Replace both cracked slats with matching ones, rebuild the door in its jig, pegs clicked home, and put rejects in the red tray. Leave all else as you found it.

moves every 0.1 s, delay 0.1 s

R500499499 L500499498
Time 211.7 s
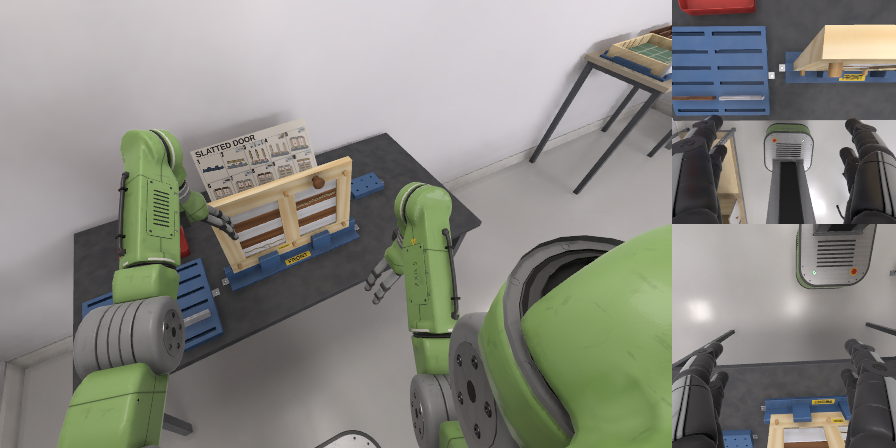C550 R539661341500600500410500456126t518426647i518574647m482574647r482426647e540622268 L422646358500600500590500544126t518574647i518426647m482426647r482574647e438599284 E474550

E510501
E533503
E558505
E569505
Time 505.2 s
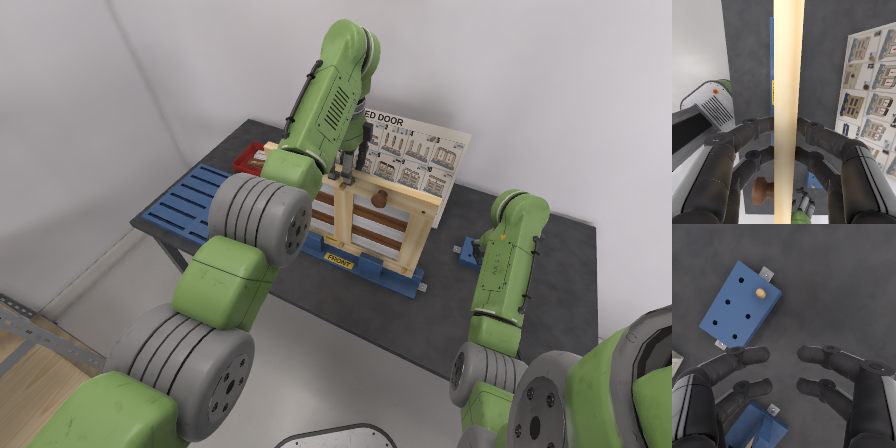C552 R600674352515599507518504402025t519480631i518520631m482520630r482480630e559630275 L507617379501600500544500590015t518516646i518485646m482485646r482516646e479572308 E491552

R533512526496503517500
R531514525496503516500
R522520518497503512500
R512526510499502507500
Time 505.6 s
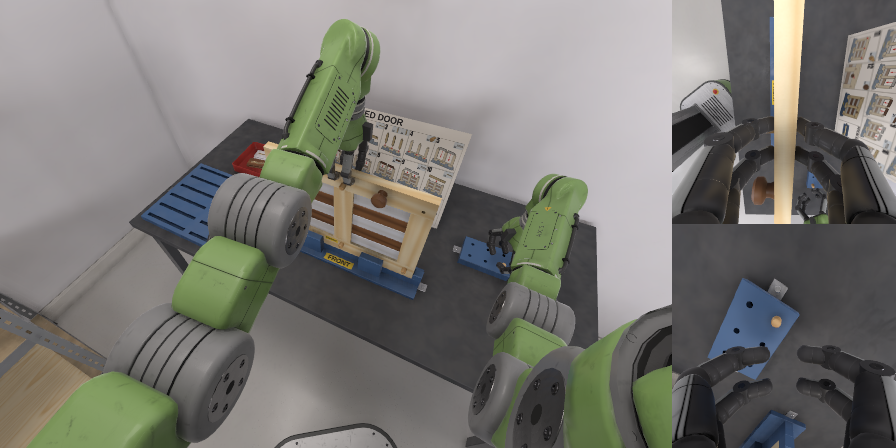C552 R613681362490600499512500401025t519480631i518520631m482520630r482480630e576619295 L507617379501600500544500590015t518516646i518485646m482485646r482516646e479572308 E491552

R504525503
R500518500
R499510499
hold
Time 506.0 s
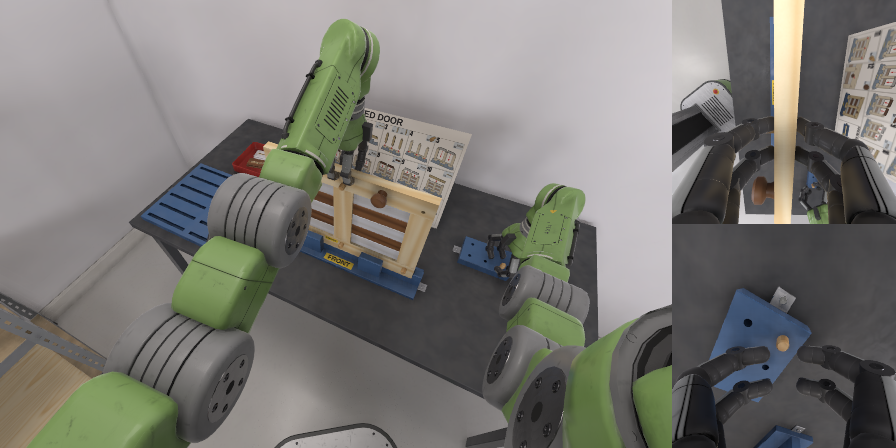C552 R614691364486599498511500401025t519480631i518520631m482520630r482480630e581616301 L507617378501600500544500590015t518516646i518485646m482485646r482516646e479572308 E491552

hold
hold
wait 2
R498498498
hold
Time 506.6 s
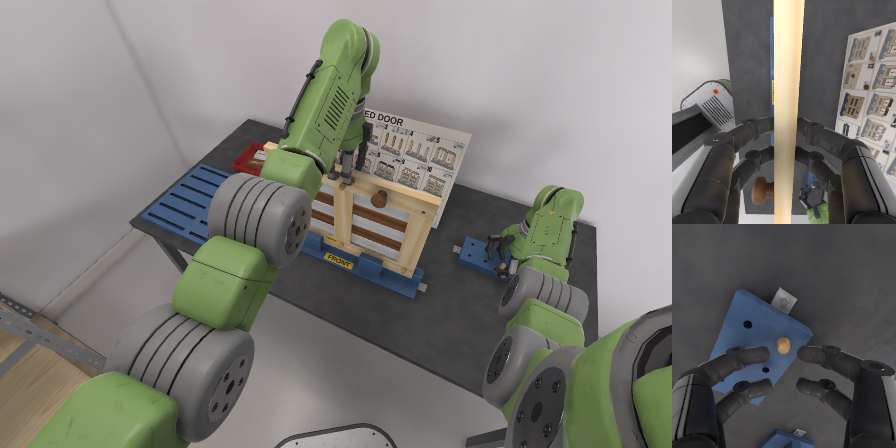C552 R615691364487599499511500401025t519480631i518520631m482520630r482480630e581616300 L507617378501600500544500590015t518516646i518485646m482485646r482516646e479572308 E491552

hold
hold
R499502499
R498505499500499501500
R498507498
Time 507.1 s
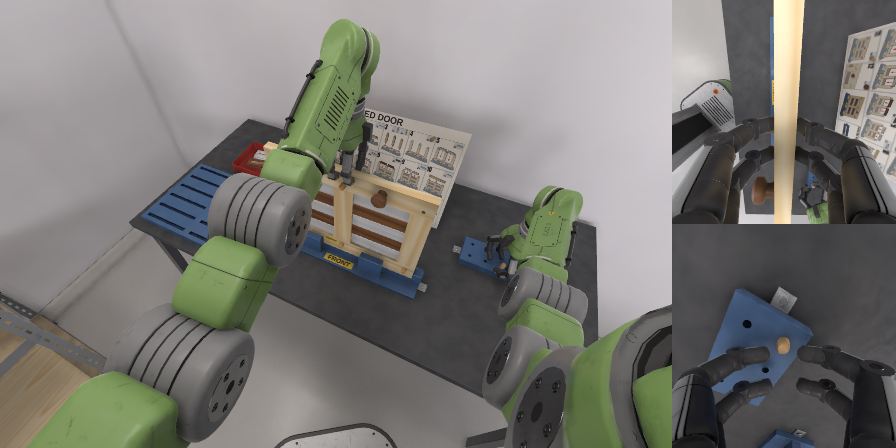C552 R614692364487599499511500401025t519480631i518520631m482520630r482480630e581616300 L507617379501600500544500590015t518516646i518485646m482486646r482516646e479572308 E491552

R499506499
hold
hold
R499498498500500500500
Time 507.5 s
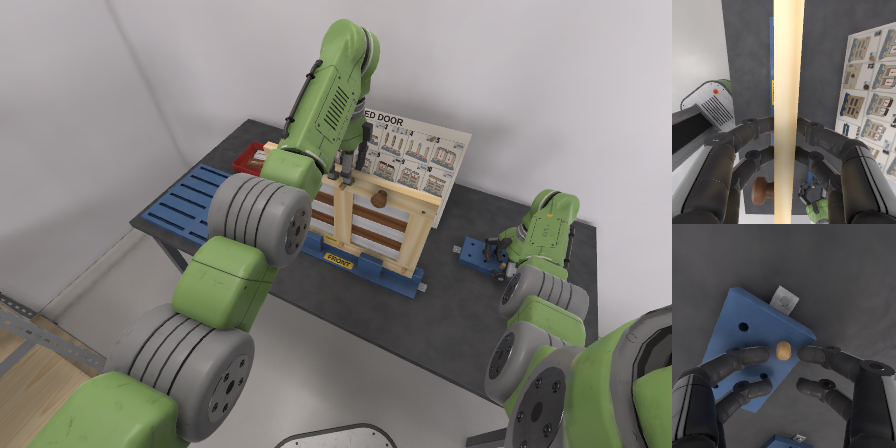C552 R614694364486599498512500401025t519480631i518520631m482520630r482480630e582616301 L507617378501600500544500590015t518516646i518485646m482485646r482516646e479572308 E491552

Rt500503500i500497500m500497500r500502500
Rt500505500i500495500m500495500r500505500
Ri500495500
Rt500504500i500495500m500495500r500505500
Ri500495500m500495500r500505500
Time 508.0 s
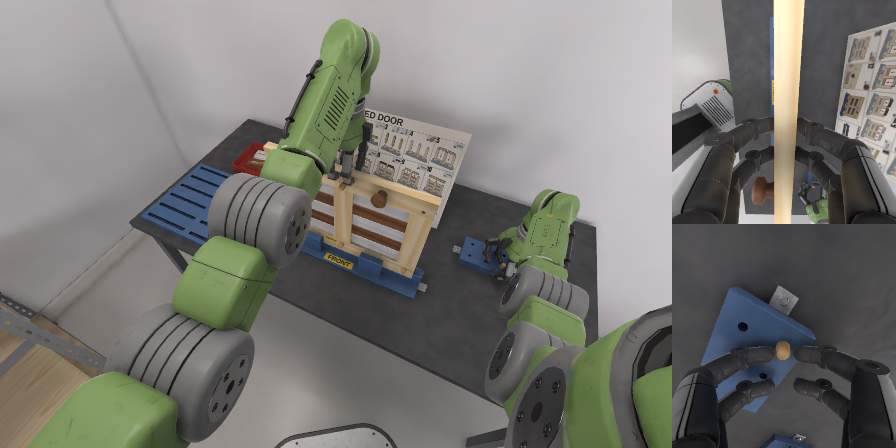C552 R614694364486599498512500401017t519484631i518517631m482516630r482483630e582616301 L507617379501600500544500590015t518516646i518485646m482485646r482516646e479572308 E491552

Rt500503500i500495500m500495500r500505500
Rt500503500i500495500m500495500r500505500
Rt500498499i500500499m500495500r500505500
Rt500498499m500495500r500505500
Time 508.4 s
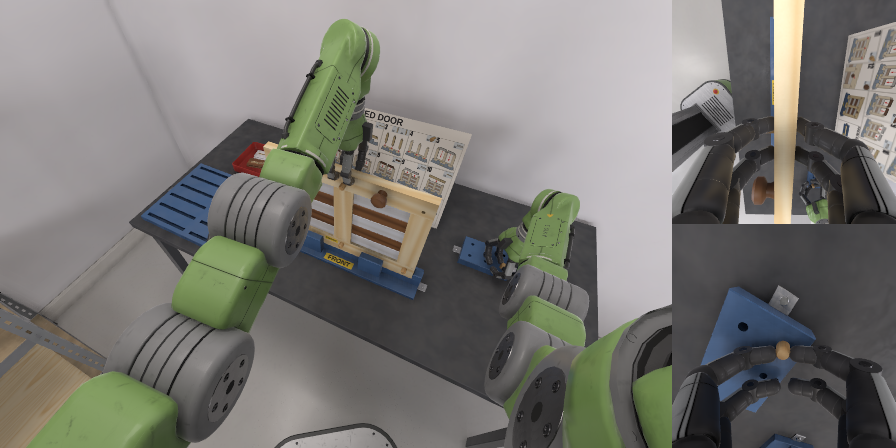C552 R614694364486599498512500401010t519486631i518513632m482511630r482489630e582616301 L507617379501600500544500590015t518516646i518485646m482485646r482516646e479572308 E491552

Rm500495500r500505500
Rt500502500i500498500m500499500r500500499
Rt500510496i500487494m500489493r500510493
Rt500516491i500477485m500480484r500520484
